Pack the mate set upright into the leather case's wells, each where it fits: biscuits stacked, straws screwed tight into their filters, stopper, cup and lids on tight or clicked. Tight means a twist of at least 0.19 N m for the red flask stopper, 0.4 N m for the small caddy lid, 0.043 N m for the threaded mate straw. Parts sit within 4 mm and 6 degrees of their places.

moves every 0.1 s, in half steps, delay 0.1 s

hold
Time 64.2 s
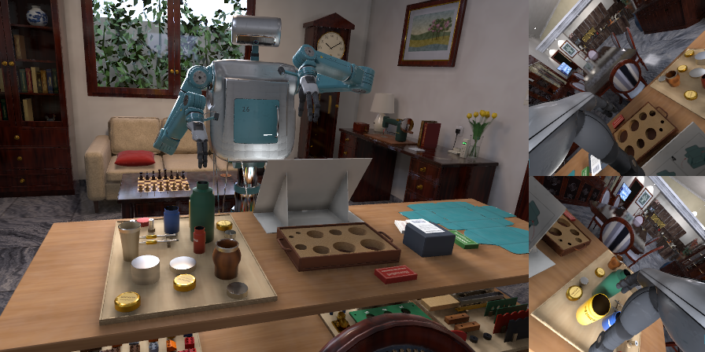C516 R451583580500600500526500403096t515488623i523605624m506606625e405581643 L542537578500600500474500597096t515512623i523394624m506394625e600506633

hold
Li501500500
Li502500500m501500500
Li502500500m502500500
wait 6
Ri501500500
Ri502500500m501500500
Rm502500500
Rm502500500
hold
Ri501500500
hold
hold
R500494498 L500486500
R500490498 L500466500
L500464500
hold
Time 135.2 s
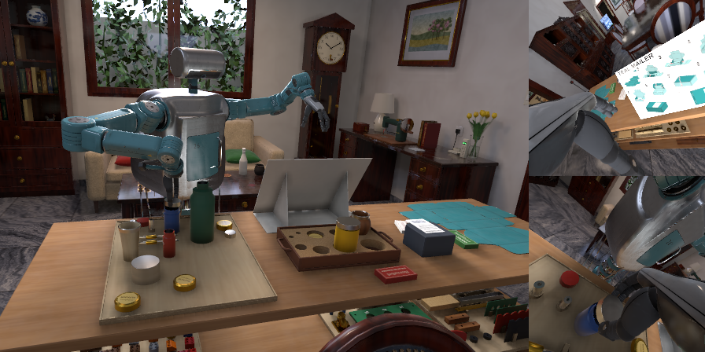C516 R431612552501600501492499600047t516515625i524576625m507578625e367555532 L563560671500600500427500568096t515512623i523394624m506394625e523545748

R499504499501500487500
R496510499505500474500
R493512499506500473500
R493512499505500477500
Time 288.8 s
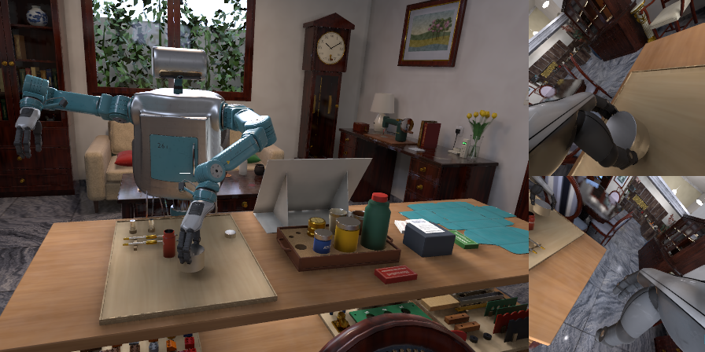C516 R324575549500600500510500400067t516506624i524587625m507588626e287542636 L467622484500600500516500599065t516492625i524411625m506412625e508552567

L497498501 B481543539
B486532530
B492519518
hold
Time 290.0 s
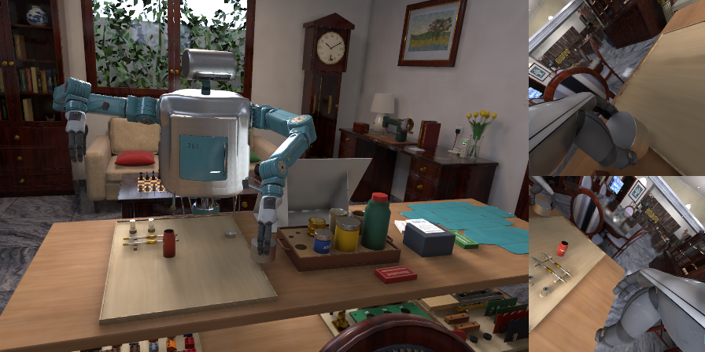C516 R360575545500600500523500403067t516506624i524587625m507588626e312542626 L510622499500600500503500600065t515492625i524411625m506412625e540552586

L521484507500498500500
L545468517500494500500
L573448525500488500500
L592438532500482500500
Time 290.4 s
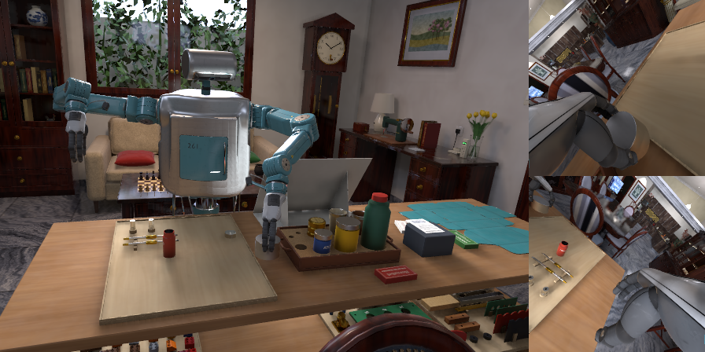C516 R360575545500600500523500403067t516506624i524587625m507588626e312542626 L514619501500600500502500600065t515492625i524411625m506412625e544550588

L601428535500478500500e563458551
L605428537502476501500e556460552
L607428538502476501500e551464554
L607428538500476500500
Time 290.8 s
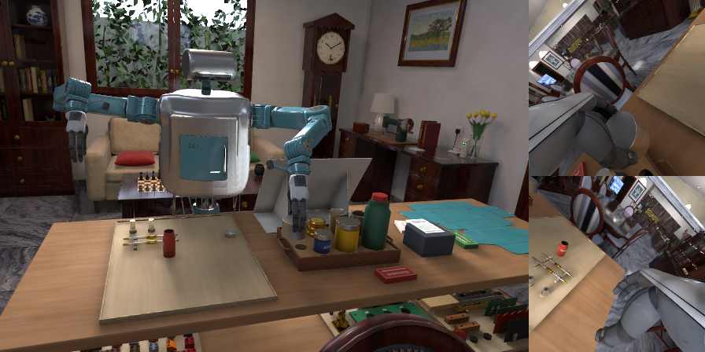C516 R360575545500600500523500403067t516506624i524587625m507588626e312542626 L534605508500600500487500599065t515492625i524411625m506412625e557542599

L607430538500476500500
L608432536503476499500
L609432537503476499500
L609434537500476500500
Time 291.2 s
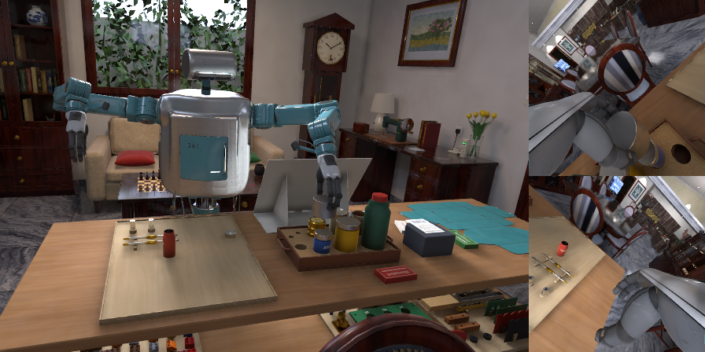C516 R360575545500600500523500403067t516506624i524587625m507588626e312542626 L556590516500600500470500595065t515492625i524411625m506412625e566538610

L609438537500476500500e519486537
L607444538501476498500e514484530
L600452534501478498500e509488521
L588460530500480500500e507492517
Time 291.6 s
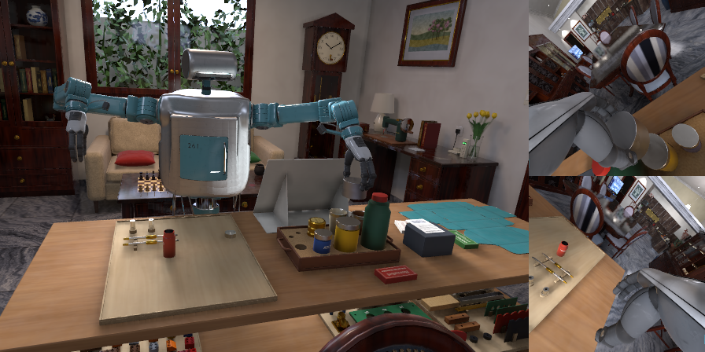C516 R360575545500600500523500403067t516506624i524587625m507588626e312541626 L579577524500600500454500589065t515492625i524411625m506412625e570535618

L578474527500484500500
L568488524501488498500
L550510517
L529526509
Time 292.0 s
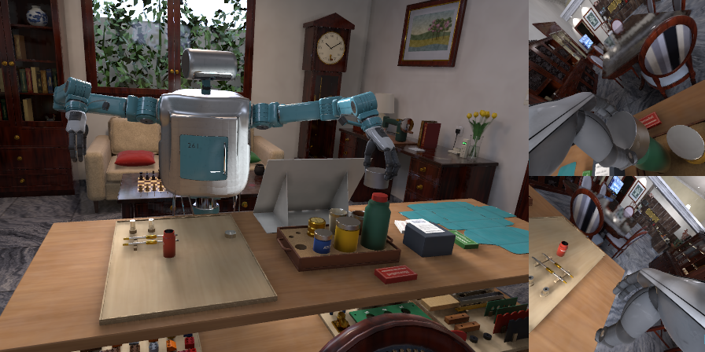C516 R360575545500600500523500403067t516506624i524587625m507588626e312541626 L596572530500600500444500583065t515492625i524411625m506412625e572534621

L514522503500498500500
hold
hold
hold
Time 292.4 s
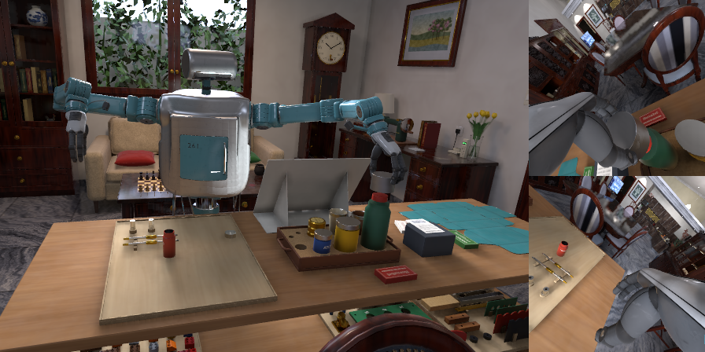C516 R360575545500600500523500403067t516506624i524587625m507588626e312541626 L600575531499600500442499582065t515492625i524411625m506412625e572536622

hold
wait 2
L498500499
L496500498
hold
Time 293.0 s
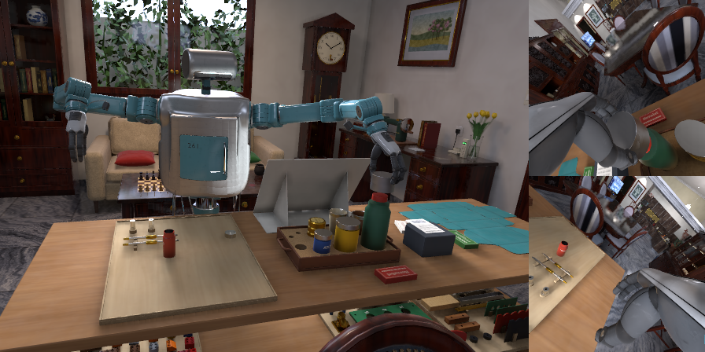C516 R360575545500600500523500403067t516506624i524587625m507588626e312541626 L600575531500600500442499582065t515492625i524411625m506412625e572536622

hold
hold
L497508501
L496516500499500497500
L497518501
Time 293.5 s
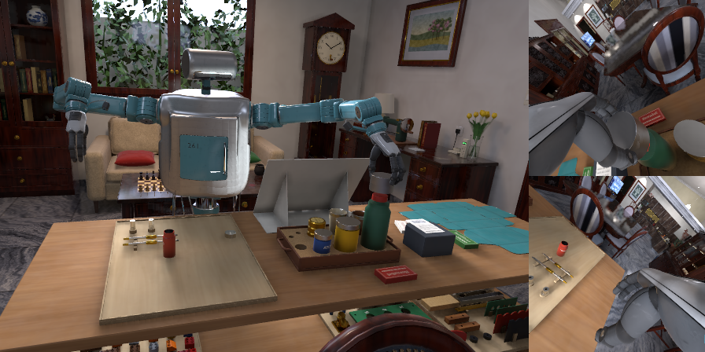C516 R360575545500600500523500403067t516506624i524587625m507588626e312541626 L599576531500600500442500582065t515492625i524411625m506412625e572536622

L497516501
L500512500
L500510500
L500514500
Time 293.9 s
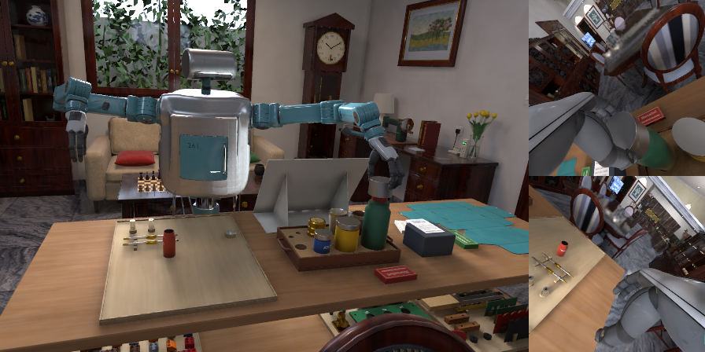C516 R360575545500600500523500403067t516506624i524587625m507588626e312541626 L599580531501600500442500582065t515492625i524411625m506412625e573537622

L500520500
L500524500
L500524500
L500522500
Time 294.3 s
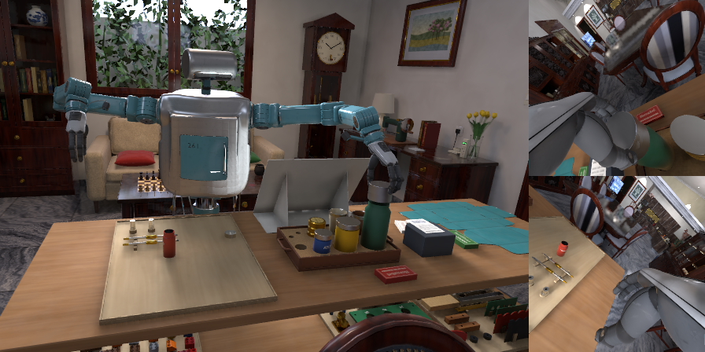C516 R360575545500600500523500403067t516506624i524587625m507588626e312541626 L599584531501600500442500582065t515492625i524411625m506412625e573539623

L500520500
L500518500
L500516500
hold
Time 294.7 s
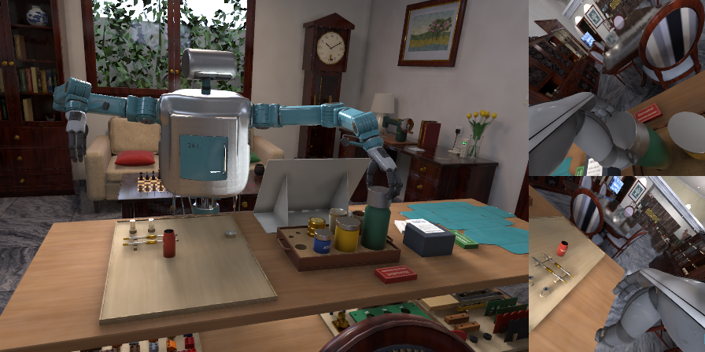C516 R360575545500600500523500403067t516506624i524587625m507588626e312541626 L599588531501600500442500582065t515492625i524411625m506412625e574540623

hold
hold
L500506500t502462491i498521498m500520496
L500514500t502459490i498523498m500522496
L500518500t503458489
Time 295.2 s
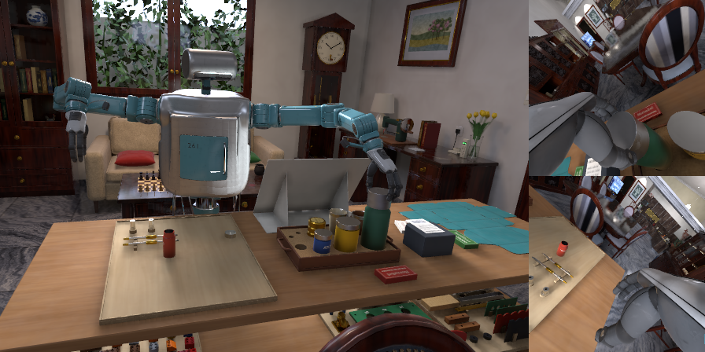C516 R360575545500600500523500403067t516506624i524587625m507588626e312541626 L599589531501600500442501582065t515492625i524412625m506412625e574541623

L499524502m500522495
Lt504458490
hold
L500514500
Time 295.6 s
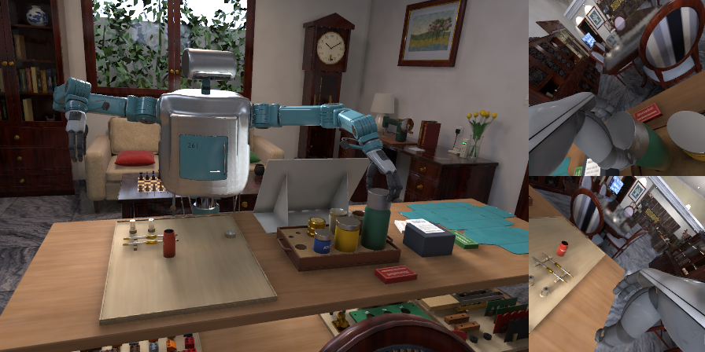C516 R360575546500600500523500403067t516506624i524587625m507588626e312541626 L599590531501600499442502582065t514491624i524412625m506412625e574541623

L500508500
L500502500
L499496502
Re500502500 L497488501e499490502
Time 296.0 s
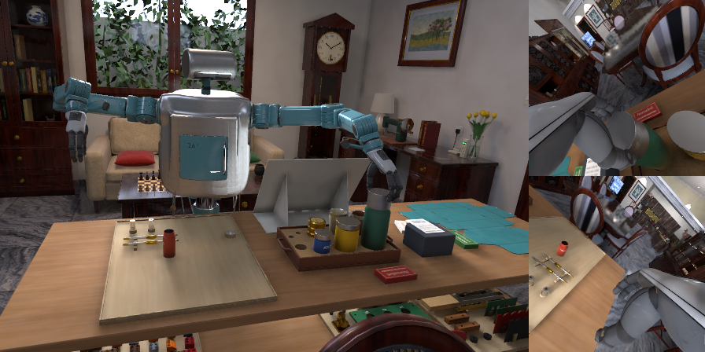C516 R360575545500600500523500403067t516506624i524587625m507588626e312541626 L599589530501600500442500582065t514491624i524412625m506412625e574541623

L498484499e497488501
L498484499
hold
L500494500
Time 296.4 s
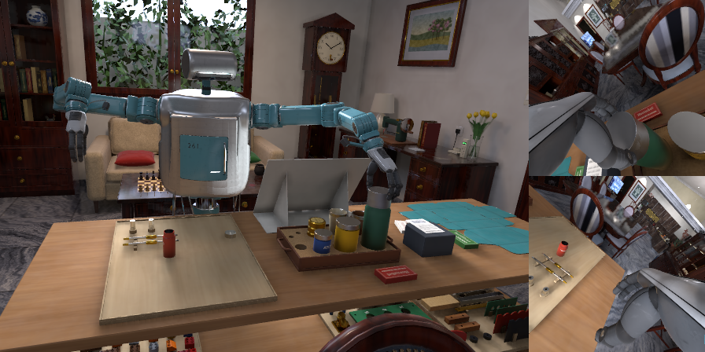C516 R360575545500600500523500403067t516506624i524587625m507588626e312542626 L599588531501600500442500582065t514492624i524412625m506412625e573540623

Lt505457490
hold
hold
hold
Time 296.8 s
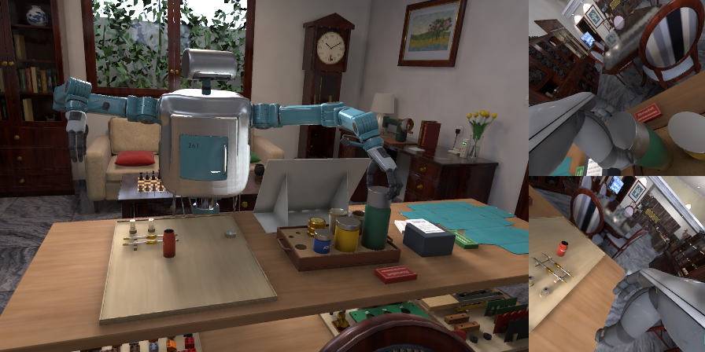C516 R360575545500600500523500403067t516506624i524587625m507588626e312542626 L599588531501600500442500582065t515492624i524412625m506412625e573540623

hold
hold
hold
L499502502
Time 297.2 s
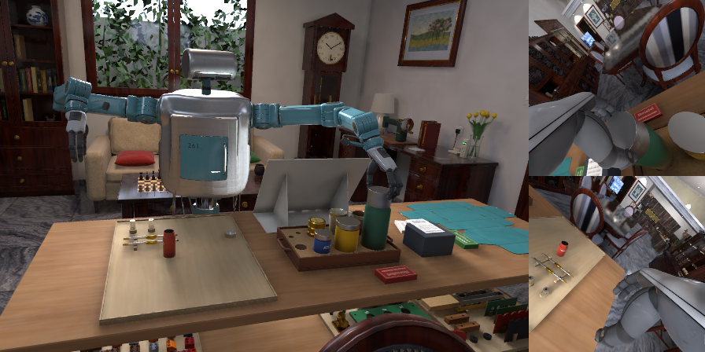C516 R360575545500600500523500403067t516506624i524587625m507588626e312542626 L599588531501600500442500582065t515492624i524412625m506412625e573540623

L499506502
L500508500
L500508500
hold
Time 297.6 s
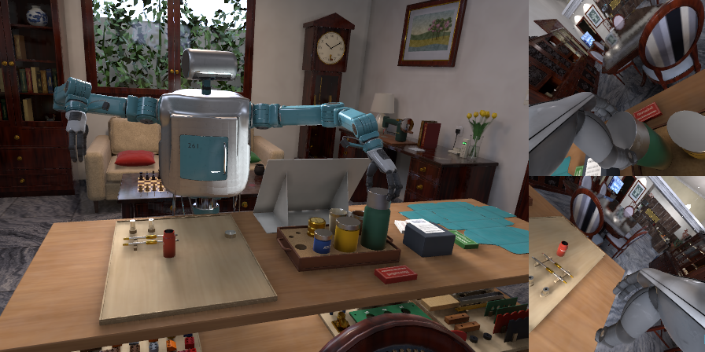C516 R360575545500600500523500403067t516506624i524587625m507588626e312542626 L599589531501600500442500582065t515492624i524412625m506412625e574540623

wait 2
Lt503467494i498517499m500517497
Lt501489499i499506500m500506499
Lt500501500i500499500m500499500
Lt500501500i500499500m500499500
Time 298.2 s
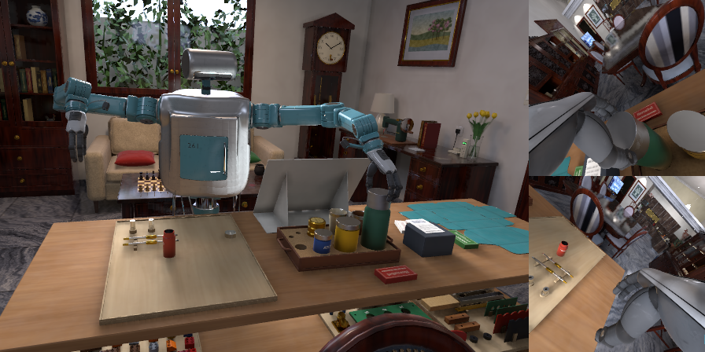C516 R360575545500600500523500403067t516506624i524587625m507588626e312542626 L599589531501600500442501582066t515492624i524412625m506412625e574540623

Lt500501500i500498500m500498500
Lt500501500i500498500m500498500
Lt501505500i500495500m500495500
Lt500509500i500491500m500490500
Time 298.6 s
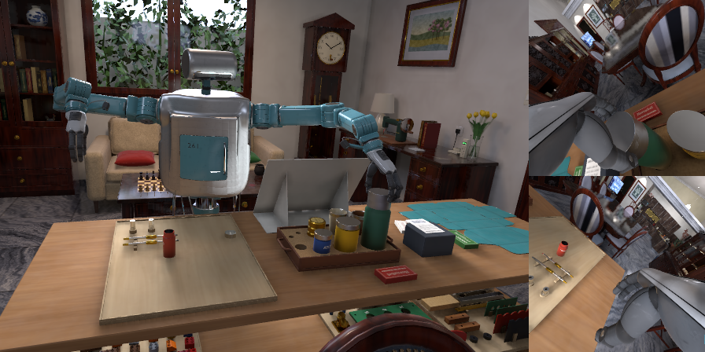C516 R360575545500600500523500403067t516506624i524587625m507588626e312542626 L599590531501600500442500582072t515495624i524408625m506408625e574540623

Lt500507500i500493500
Lt500503500i500498500m500497500
Lt500499500i500503500m500503500
Li500504500m500505500
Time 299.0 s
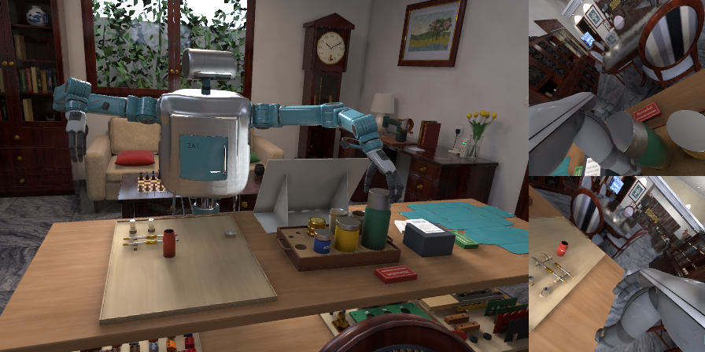C516 R360575545500600500523500403067t516506624i524587625m507588626e312542626 L599590531501600500442500582087t515502624i524401625m506401625e574540623

Li500504500m500504500
Li500502500
hold
hold
R525506500
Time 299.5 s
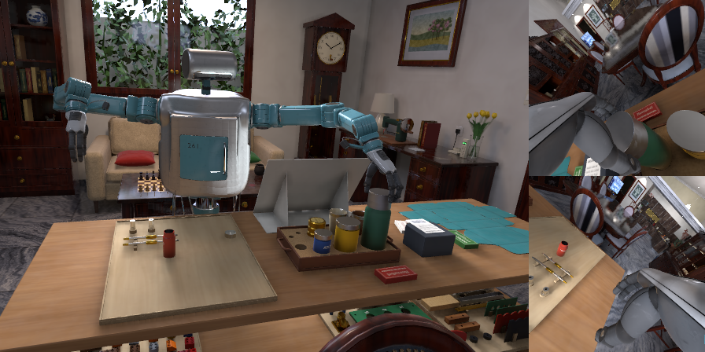C516 R360575545500600500523500403067t516506624i524587625m507588626e312542626 L599590531501600500442500582081t515501624i524406625m506405625e574540623

R554514501500496500500
R585524502500492500500
R604530500500488500500t500503500i500497500m500497500 L500498500
R617532500500486500500t500506500i500495500m500495500e533472432 L500476500
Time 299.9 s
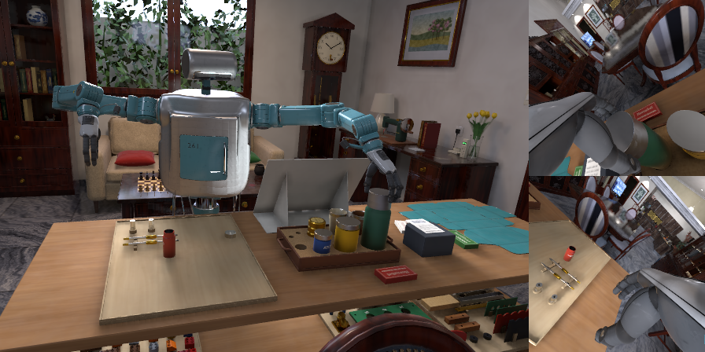C516 R373578546500600500526500403066t516506624i524587625m507588626e314540622 L599590531501600500442500582081t515501624i524406625m506405625e574540623

R623534501500484500500i500495500m500495499e544466424 L497450501500502500500
R623536501498482499500i500498500m500498499 L480426508500510500500
R623538503498482499500t500507500i500497500m500497499 L457412518500518500500
R623538503501482498500t500501500i500499500m500499500 L432414527500528500500
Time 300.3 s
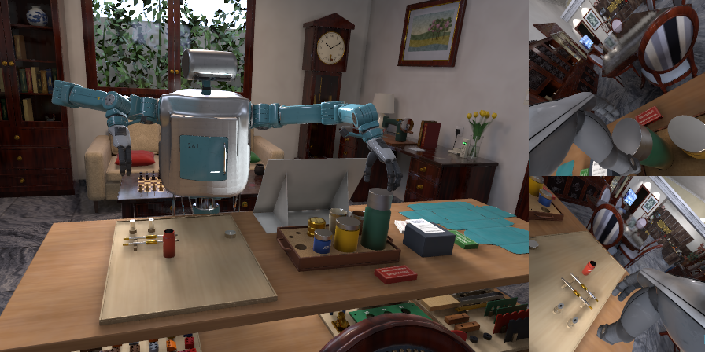C516 R398586546499600500537500407056t516512624i524582625m507583625e323534606 L596578532501600500446501584081t515501624i524406625m506405625e574538624

R623538503501484498500e579494417 L413422536502534501500
R622540500498484499500t499497500e585496423 L404434542502538501500
R621540502498482499500e592506428 L396442543501538503500
R621542502498482499500e597514436 L393452545501538503500e506492528
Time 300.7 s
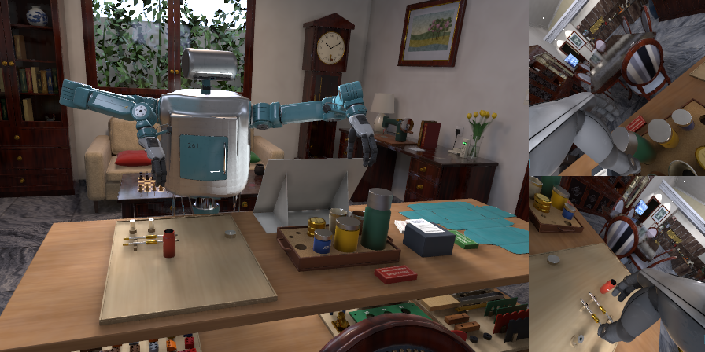C516 R424594546499600500548500412054t515512624i524581625m507582625e340532589 L578563539501600499468501595081t515501624i524406625m506405625e576535631

R620542500499484497500e602518443 L390458546502538501500
R620542499499484497500 L390466546502538501500
R619548501500482500500 L393482545503536504500
R617550500500482500500 L403498539503532504500
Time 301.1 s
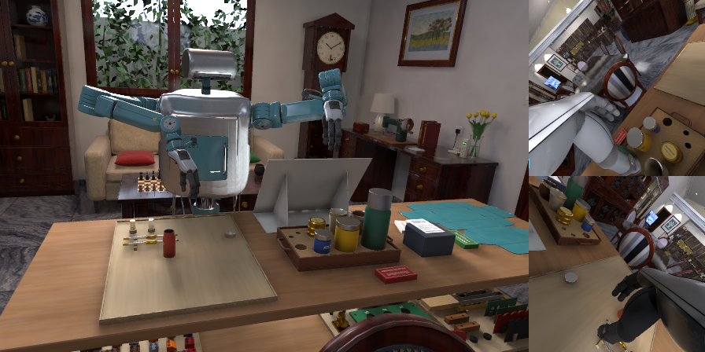C516 R449603547500600501559500419055t515512624i524581625m507582625e361536576 L556555549501600499494501600081t515501624i524406625m506405625e577534636

R611550499498484499500e604536478 L417514533502528501500
R599550500498486499500e592534487 L442526524502520501500
R586550500498486499500e580536494 L468534515501510503500
R571548499498490499500 L486526506501504503500
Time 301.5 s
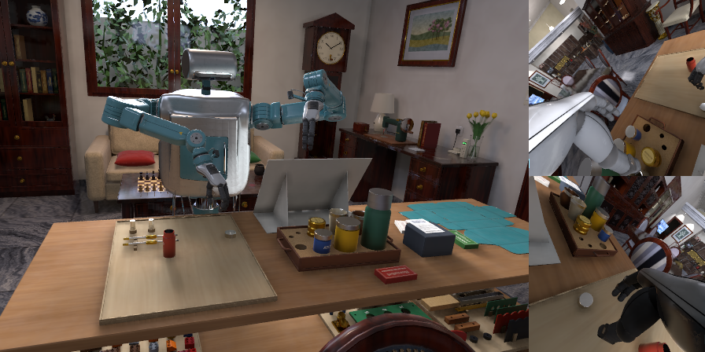C516 R471613548499600501568501426055t515512624i524581625m507582625e382543571 L541558555501600500511500599081t515501624i524406625m506405625e577535637

R554546497498494499500
R533546497
R517542498498498499500
R507526499
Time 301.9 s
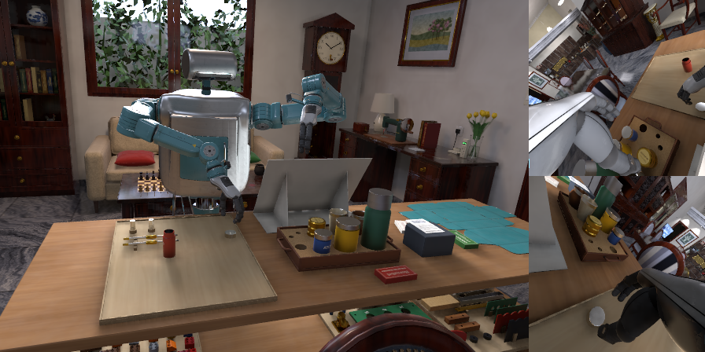C516 R482623548500600501570501429055t515512624i524581625m507582625e394551572 L540560555500600500512500599081t515501624i524406625m506405625e578536638

hold
hold
R498500499
hold
hold
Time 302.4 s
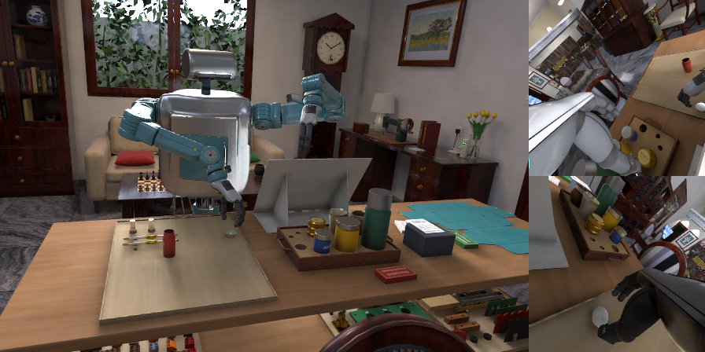C516 R482625548500600500571500429055t515512624i524581625m507582625e395553572 L540560555500600500512500599081t515501624i524406625m506405625e578536638

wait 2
R500516500
R501532498t500503500i500497500m500498500
R501538498t500505500i500495500m500495500
R500534500t500501500i500499500m500499500e505518503
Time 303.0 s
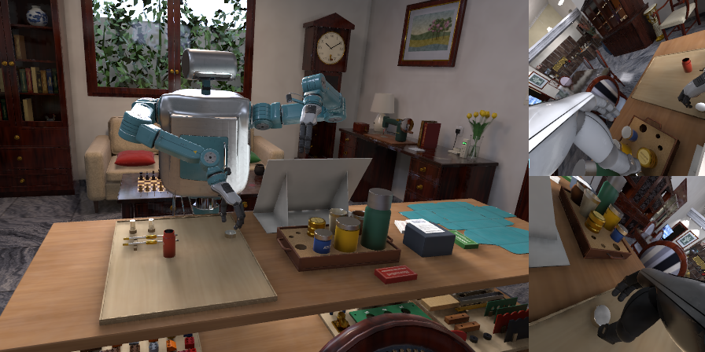C516 R482628547500600500571500429054t515512624i524581625m507581625e396556572 L540560555500600500512500599081t515501624i524406625m506405625e578536638

R500528500t500505500i500498500m500498500e505512503
R500522500t500502500m500498500
R500518500t500505500i500497500
R500516500t501511498i499493499m500494499
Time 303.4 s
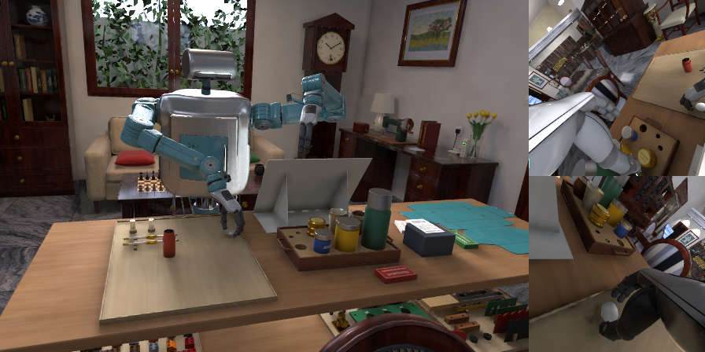C516 R482634547500600500571500429046t515517625i524577625m506578625e397559573 L540560555500600500512500599081t515501624i524406625m506405625e578536638

R500510500t500499500i500499500m500500501
Ri500502500m500501500
hold
Rt500504500i500496500m500495500
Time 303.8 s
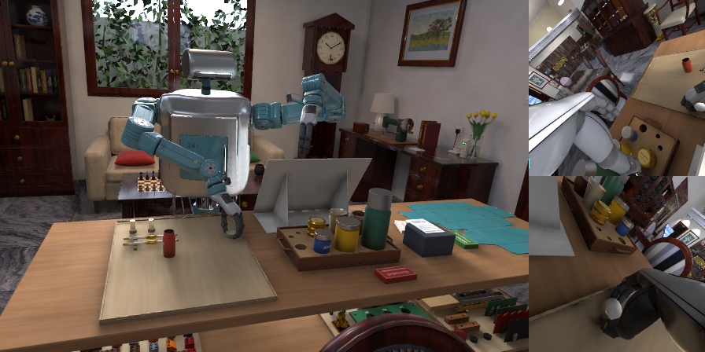C516 R482636547500600500571500429041t515519624i524575625m507576625e397561573 L540560555500600500512500599081t515501624i524406625m506405625e578536638

Rm500496500
Rm500496500
Rt500504500i500496500m500495500
Rt500499500i500501500
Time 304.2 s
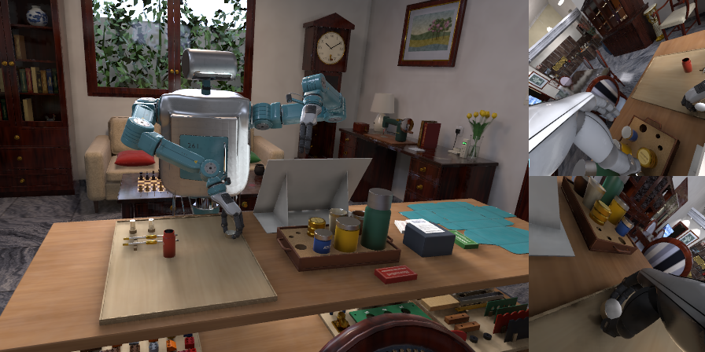C516 R482636547500600500571500429035t515522624i524571625m506572625e397561573 L540560555500600500512500599081t515501624i524406625m506405625e578536638

Rt500503500i500499500m500499500
Rt501511497i500496499m500497498
Rt501519495i499492498m500494497
Rt501518495i499492498m500492497
Rt501517496i499491498m499491497
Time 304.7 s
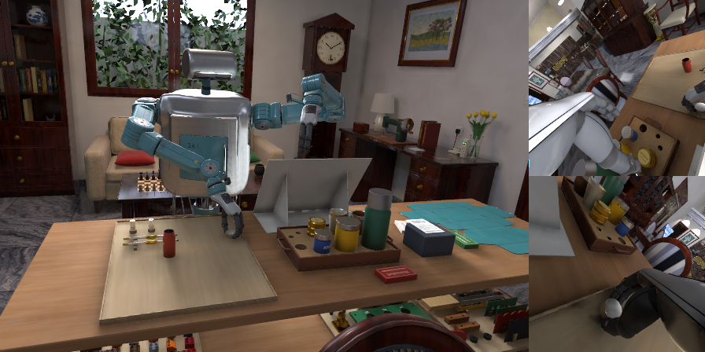C516 R482636547500600500571500429032t516524624i524571625m507571625e397561573 L540560555500600500512500599081t515501624i524406625m506405625e578536638

hold
hold
R500484500
R500466500
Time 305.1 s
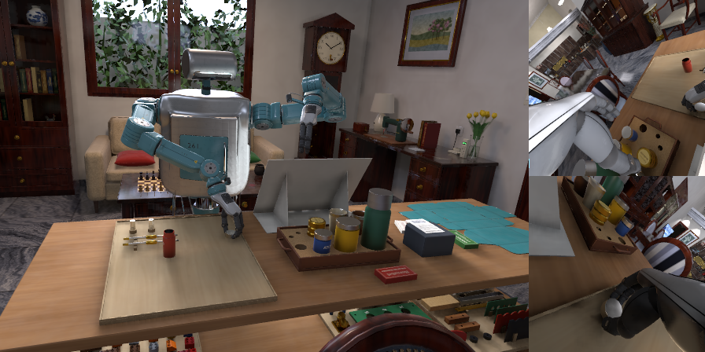C516 R482636547500600500571500429032t515524624i524571625m506571625e397561573 L540560555500600500512500599081t515501624i524406625m506405625e578536638

R500460500
R500466500
R500478500
hold
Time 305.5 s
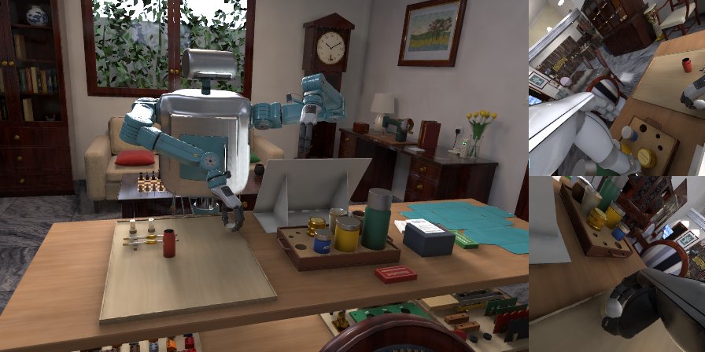C516 R482630547500600500571500429032t515524624i524571625m506571625e396556572 L540560555500600500512500599081t515501624i524406625m506405625e578536638

hold
hold
B500497504
B500489514
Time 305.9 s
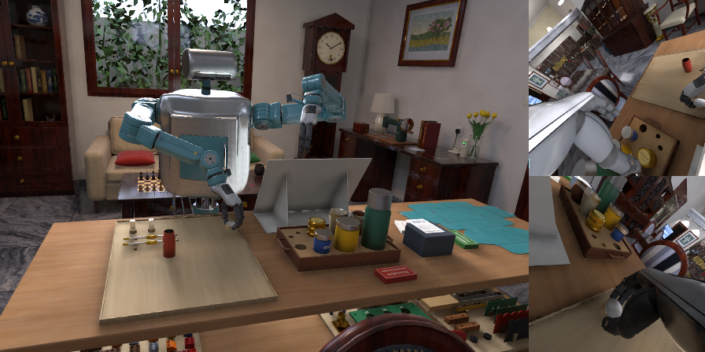C516 R482628547500600500571500429032t515524624i524571625m506571625e396556572 L540560555500600500512500599081t515501624i524406625m506405625e578536638

B501478529
B501466544
B502457556
B502451564
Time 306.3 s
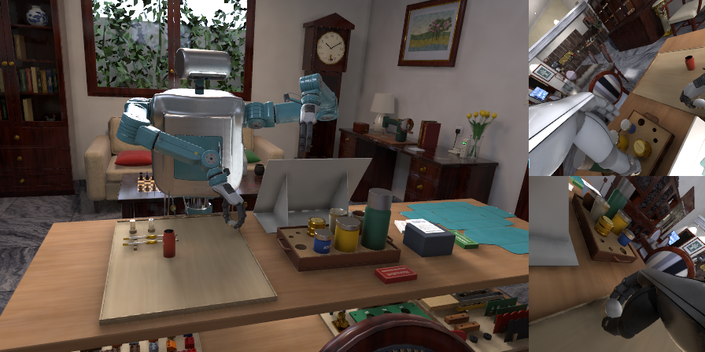C516 R483629551500600500578500437032t515524624i524571625m506571625e395556568 L540560564500600500502500600081t515501624i524406625m506405625e571536648

B503447569
B503447571
B503449568
B503454562
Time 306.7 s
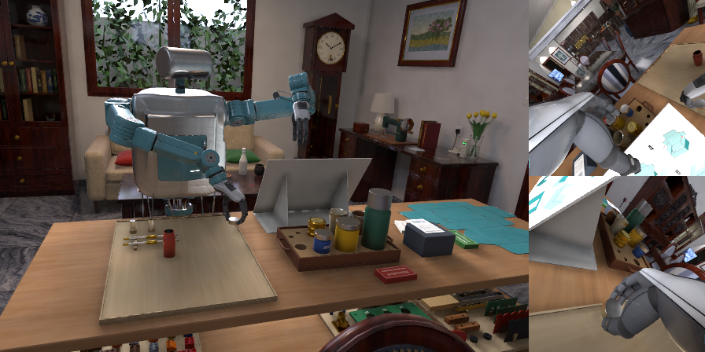C516 R484628558500600500589500455032t515524624i524571625m506571625e394556557 L536560583500600500481500598081t515501624i524406625m506405625e550536671

B502461552
B501470540
B501481525
B500492510
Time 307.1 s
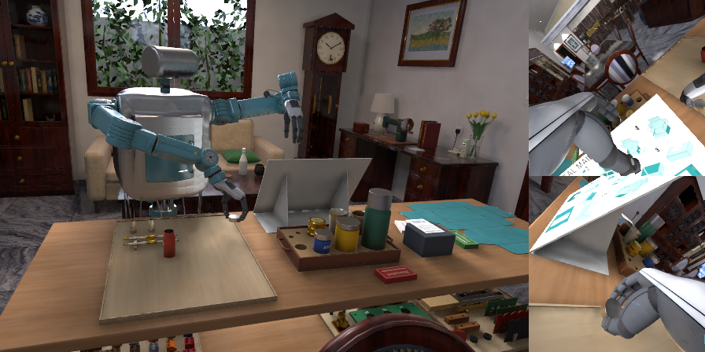C516 R483628563500600500595500468032t515524624i524571625m506571625e395556548 L532560596500600500467500594081t515501624i524406625m506405625e530536686

hold
hold
hold
hold
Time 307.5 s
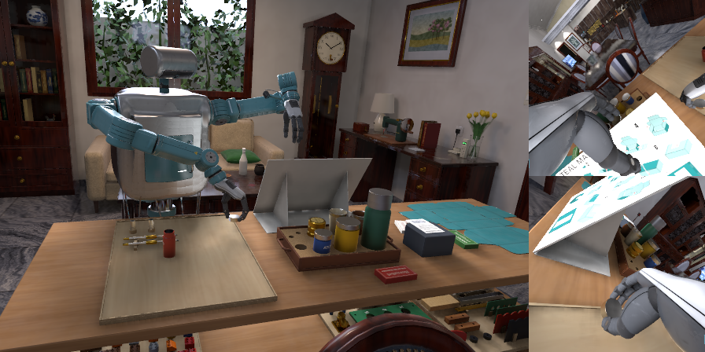C516 R484628564500600500595500469032t515524624i524571625m506571625e395556547 L532560596500600500466500594081t515501624i524406625m506405625e528536687

hold
hold
L483500483500500503500
L460500462497498507500
L437510437494496516500
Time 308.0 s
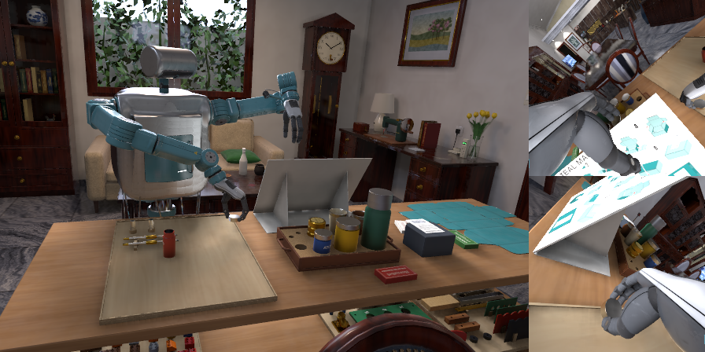C516 R484628563500600500595500469032t515524624i524571625m506571625e395556547 L530560595499600500466500594081t515501624i524406625m506405625e528536686

R498498497 L423524423490494527500t500496500i500503500m500503500
R488484487500496500500 L415534416487494534500t500490500i500508500m500509500
R476466470500488500500 L412540415484492536500t500495500i500502500m500504500e503492446
R457454447500474500500 L412544415484492536500t500488500i500505500m500505500e502496444
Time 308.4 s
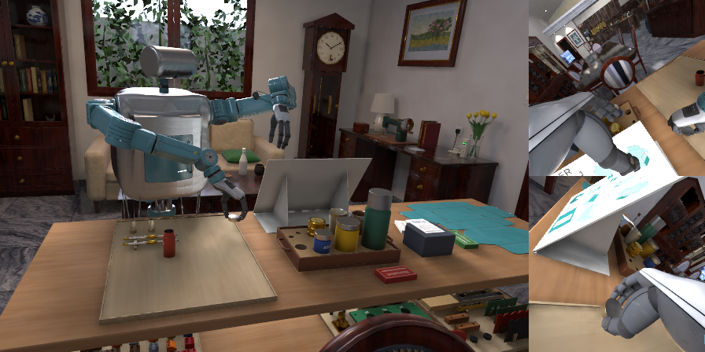C516 R483627562500600500595500470032t515524624i524571625m506571625e394555546 L515564580483598494463499593073t515497624i524409625m506409625e529533676

R442448429500462500500 L412546415482492537500t500498500i500502500e501504440
R429448415500456500500 L414550414482492537500t500496500i500505500m500505500
R426450410501454502500 L415552416481492536500i500505500m500505500
R424454407501454502500 L415556418481490536500t501489500i500505500m500505500
